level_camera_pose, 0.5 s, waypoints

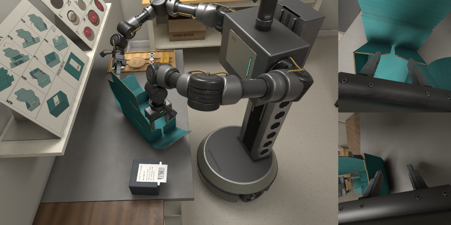R -335 860 1035, -6 60 -80, -40 72 57, 55. L -90 856 699, -1 100 0, -82 -1 -57, 62. Base. Camera 943, -4 74 67, 100 6 0
R416715509494560420460572557055 L477714425499600500418499443062 B500500500

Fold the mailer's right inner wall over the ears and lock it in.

R416715508494560420461572557055 L478718425500600500418500443064
